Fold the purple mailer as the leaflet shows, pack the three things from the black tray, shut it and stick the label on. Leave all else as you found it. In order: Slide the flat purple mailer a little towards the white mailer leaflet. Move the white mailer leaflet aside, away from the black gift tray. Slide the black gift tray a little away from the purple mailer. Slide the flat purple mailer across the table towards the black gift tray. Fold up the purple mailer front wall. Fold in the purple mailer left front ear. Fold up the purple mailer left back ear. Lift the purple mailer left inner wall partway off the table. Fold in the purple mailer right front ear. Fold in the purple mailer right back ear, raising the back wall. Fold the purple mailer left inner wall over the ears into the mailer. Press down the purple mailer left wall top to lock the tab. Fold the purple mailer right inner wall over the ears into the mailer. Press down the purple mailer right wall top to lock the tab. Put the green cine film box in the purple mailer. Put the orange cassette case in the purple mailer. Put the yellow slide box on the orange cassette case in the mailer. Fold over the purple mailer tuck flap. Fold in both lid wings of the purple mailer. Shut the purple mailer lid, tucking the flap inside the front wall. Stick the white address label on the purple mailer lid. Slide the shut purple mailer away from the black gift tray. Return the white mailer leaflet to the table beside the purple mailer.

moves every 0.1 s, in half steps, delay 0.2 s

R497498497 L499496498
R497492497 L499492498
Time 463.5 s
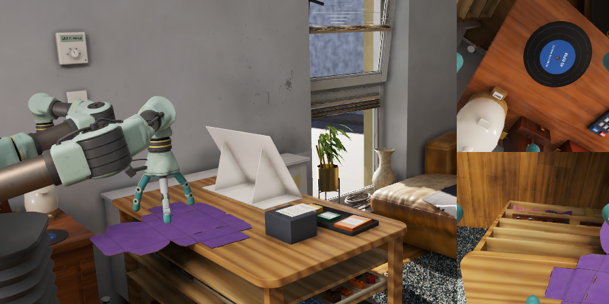C512 R455595548500600500481500598142t500418647i571541647m429541647e437543480 L342596662500600500520500402142t500582647i571459647m429459647e398544622

R497480497e499486506 L499480498e503488497
R497462497e499468506 L497462497e503470497
R499444498e499450506 L497442497e503452497
R497430497e497438505 L497430497e502440496
R497436497e498442507 L497436497e503446497
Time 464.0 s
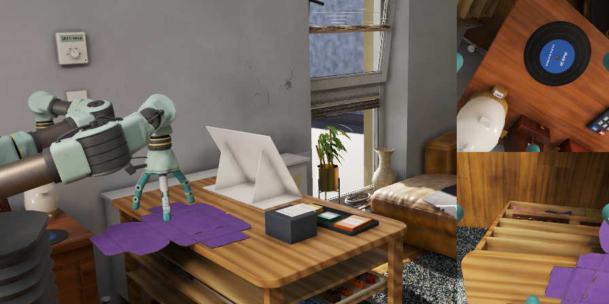C512 R455592548500600500481500598142t500418647i571541647m429541647e437541480 L342593662500600500520500402142t500582647i571459647m429459647e398542622

R497438497e498444507 L499438498e503446497
R499444498e499448506 L499444498e503452497
R499446498e499450506 L499444498e503452497
R499448498e499452506 L497448497e503454497
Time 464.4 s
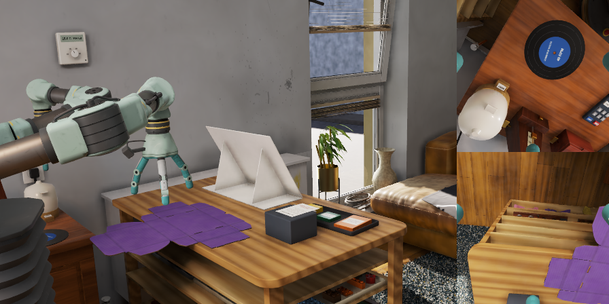C512 R455581548500600500481500598142t500418647i571541647m429541647e437529480 L342582662500600500520500402142t500582647i571459647m429459647e398530622

R497456497e501458504 L497456497e504462499
Re503472503 L497470497e506476501
R497486497
hold
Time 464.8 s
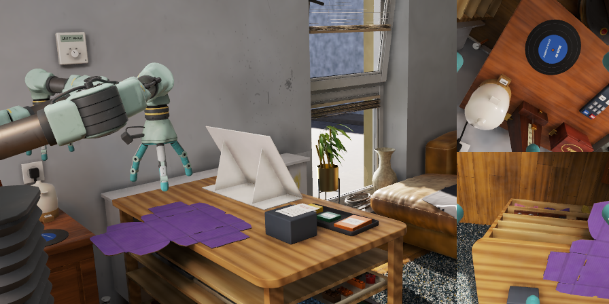C512 R455574548500600500481500598142t500418647i571541647m429541647e437523480 L342575662500600500519500402142t500582647i571459647m429459647e398524622

hold
hold
hold
hold
